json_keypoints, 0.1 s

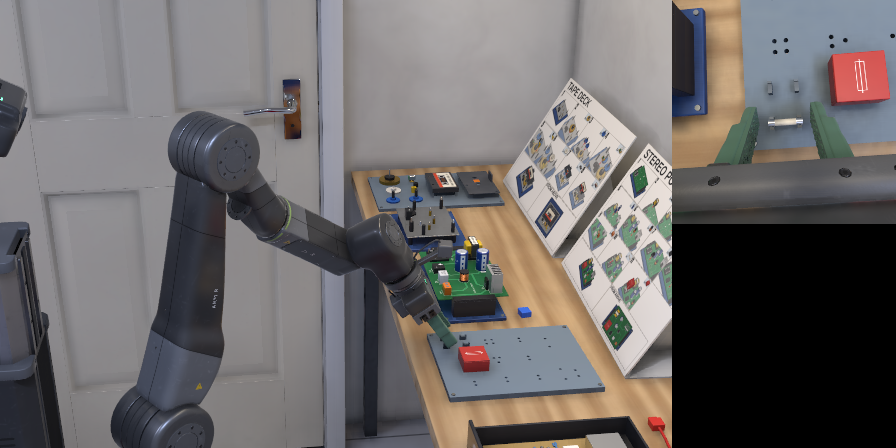R 543 228 837, 56 0 -83, 0 -100 0, 46. Base. Camera 201 -1219 1728, 9 90 -42, 99 -11 -1
{"arm": {"points": [476.1, 227.4, 936.4, 543.1, 260.5, 836.9, 543.1, 194.6, 836.8]}, "base": [0.0, 0.0, 0.000]}

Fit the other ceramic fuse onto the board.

{"arm": {"points": [476.0, 227.4, 934.7, 543.1, 240.3, 835.2, 543.1, 214.4, 835.2]}, "base": [0.1, 0.0, 0.000]}
